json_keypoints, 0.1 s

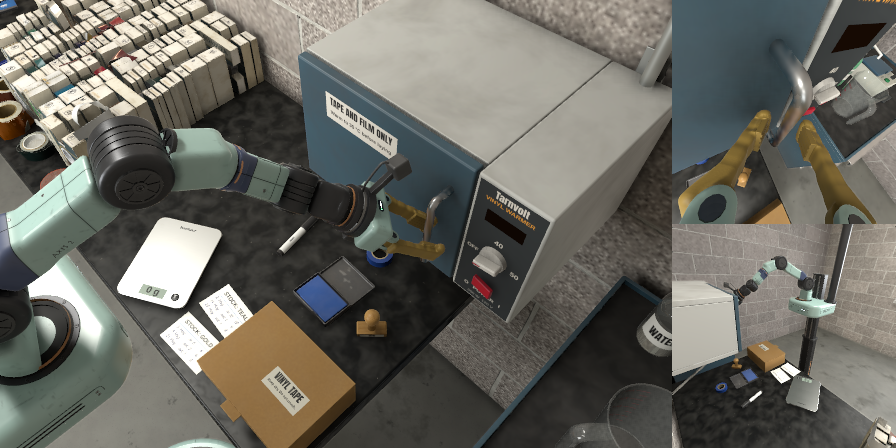R 541 -217 1148, 64 -49 -59, -61 -79 0, 34. Camera 143 -479 1795, 39 46 -80, 73 -69 -3
{"arm": {"points": [464.4, -157.4, 1218.8, 557.8, -195.3, 1148.4, 524.9, -238.0, 1148.4]}}

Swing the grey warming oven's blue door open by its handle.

{"arm": {"points": [464.4, -157.1, 1219.2, 549.6, -205.7, 1148.7, 533.2, -226.9, 1148.7]}}
